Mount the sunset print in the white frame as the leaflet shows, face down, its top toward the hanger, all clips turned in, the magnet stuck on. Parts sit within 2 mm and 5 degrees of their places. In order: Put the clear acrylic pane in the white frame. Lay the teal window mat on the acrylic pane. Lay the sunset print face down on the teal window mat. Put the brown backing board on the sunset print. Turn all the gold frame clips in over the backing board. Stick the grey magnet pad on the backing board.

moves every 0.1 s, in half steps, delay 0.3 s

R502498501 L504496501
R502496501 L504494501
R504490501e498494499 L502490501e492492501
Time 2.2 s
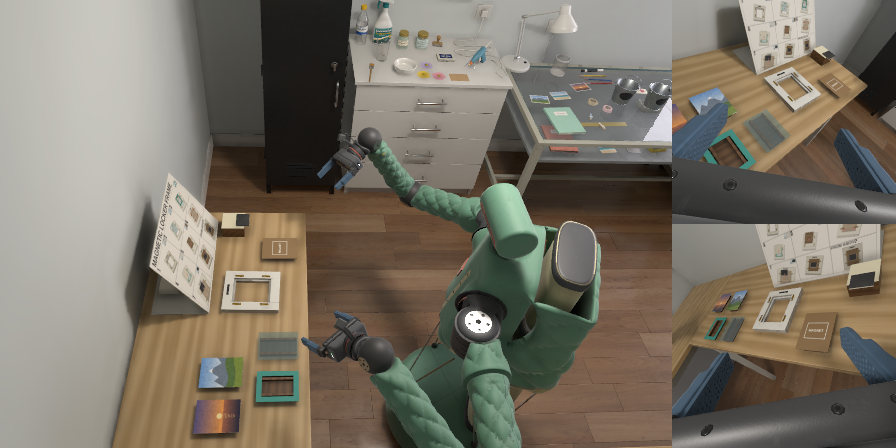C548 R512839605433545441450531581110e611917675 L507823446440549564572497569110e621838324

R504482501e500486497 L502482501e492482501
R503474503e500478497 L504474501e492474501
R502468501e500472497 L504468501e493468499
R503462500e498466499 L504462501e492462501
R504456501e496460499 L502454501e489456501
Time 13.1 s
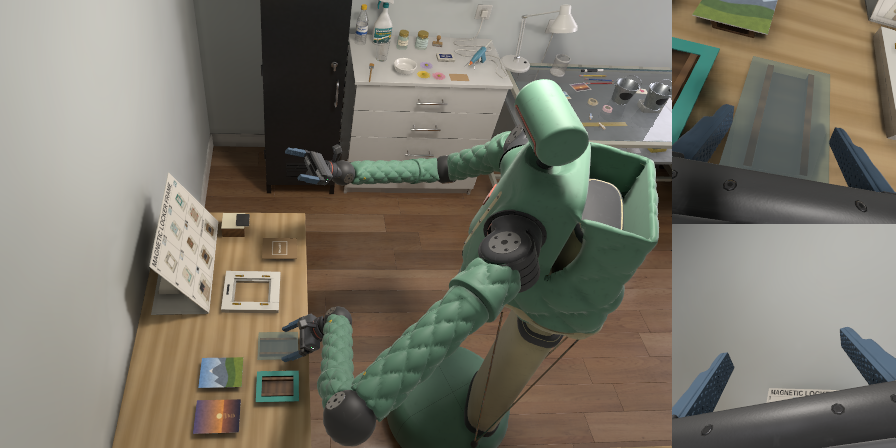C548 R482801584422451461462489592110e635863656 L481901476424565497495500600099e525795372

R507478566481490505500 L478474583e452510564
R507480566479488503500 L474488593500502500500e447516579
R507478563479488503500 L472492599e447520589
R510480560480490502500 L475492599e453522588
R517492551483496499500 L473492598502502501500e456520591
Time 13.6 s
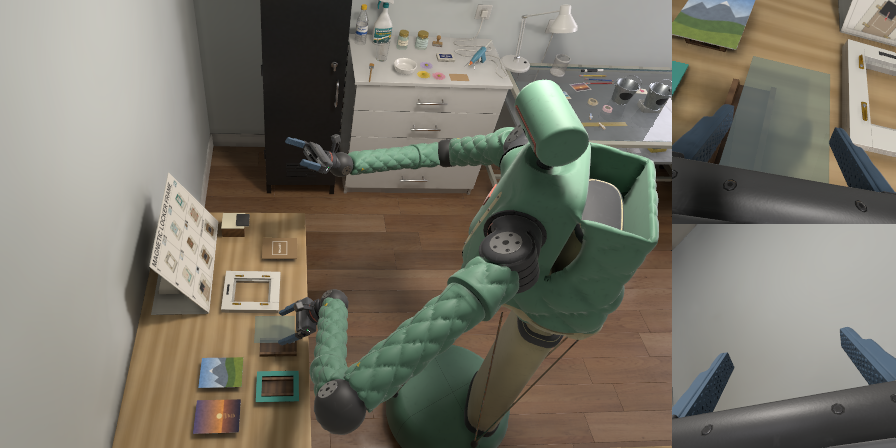C548 R483797596425445463456500590110e636852669 L477893486424565497496500600099e520795379

R528504541484500494500 L475492596
R535524529482504490500 L475492599
R539532525485508487500 L475490596500502500500
R533530517488508490500 L478494576
R522518511491506492500 L486496551
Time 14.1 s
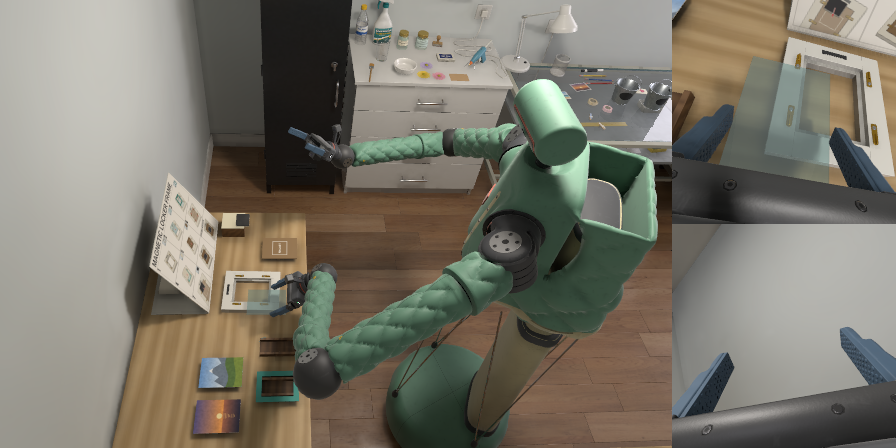C548 R485795611427439468450516585110e641844677 L469892512424565498497500600099e508800400

R512508502 L492496525
L499496504
hold
hold
R503498497
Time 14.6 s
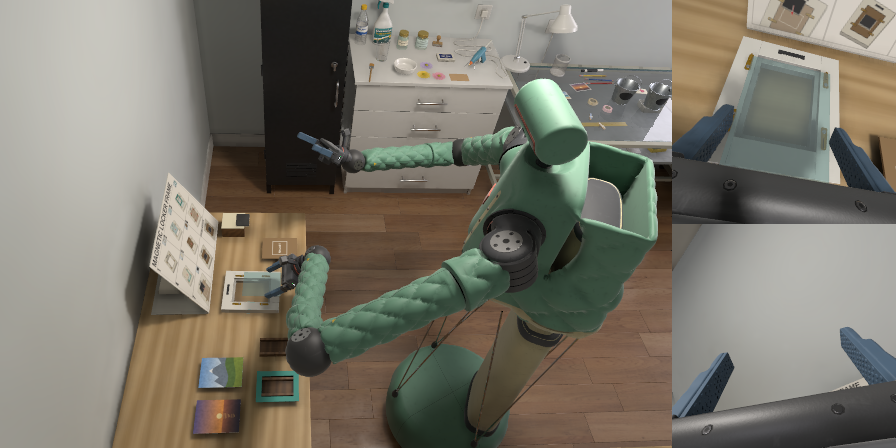C548 R492802616421443478456528585110e652853672 L463891529424565498498500600099e502803415

hold
R503498497 L503498497
R502496494
L503498497
L503498497
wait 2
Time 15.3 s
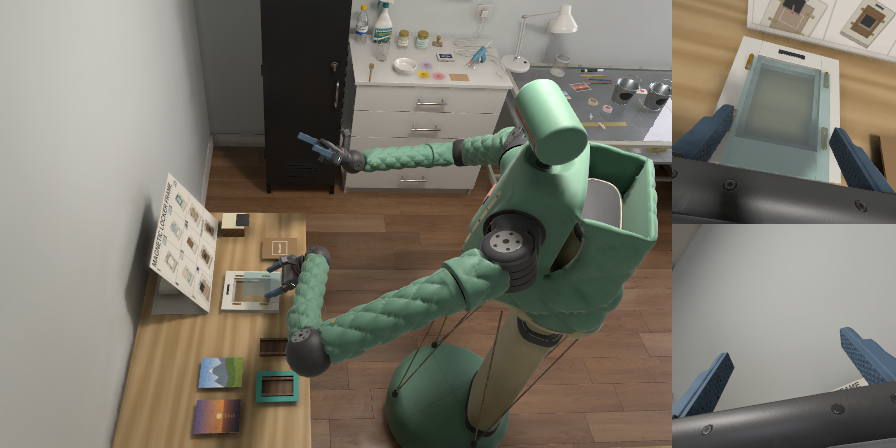C548 R492802615421443478456528585110e652853671 L464891529424565499498500600099e502803415

L493500499498500499500
L483504499498500496500
L473510498496500489500
L466514497497500485500
L470510498496500486500e492488516
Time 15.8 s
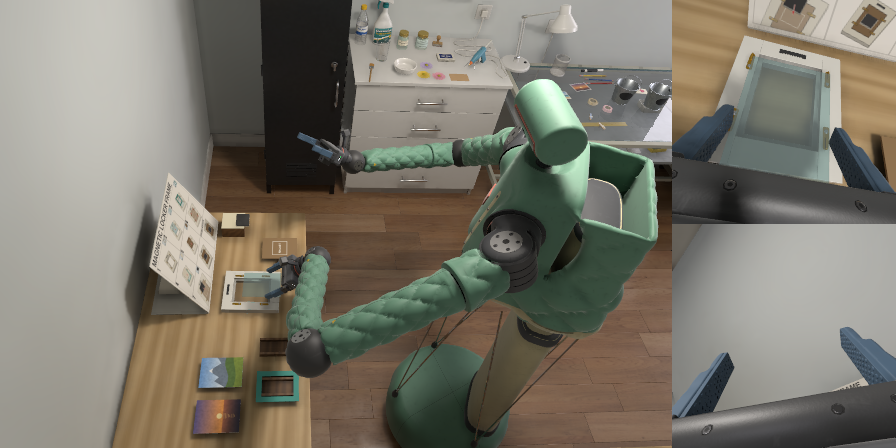C548 R492802615421443478456528585110e652853671 L464892529424565499498500600099e502803415

L478506498498500490500
L488506498
L497510497
L501508498
L500504500
